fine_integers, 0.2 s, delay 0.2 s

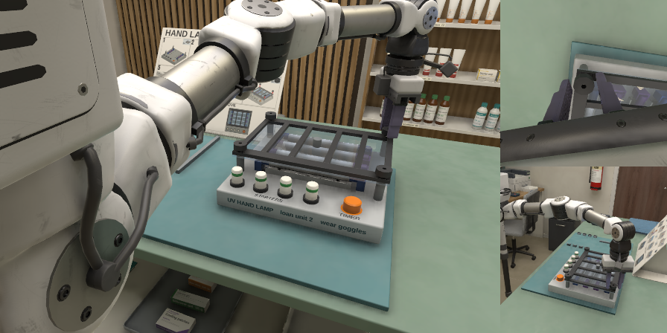R 894 -218 116, 0 0 -100, -93 -36 0, 35. Base. Camera 145 -184 394, 82 32 -48, 36 -93 1
89407,-21789,11622,25877,-17758,-19,3504,0,0,0

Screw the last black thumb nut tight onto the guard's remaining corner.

89379,-21879,11631,26875,-16227,1,2804,-1,8,1
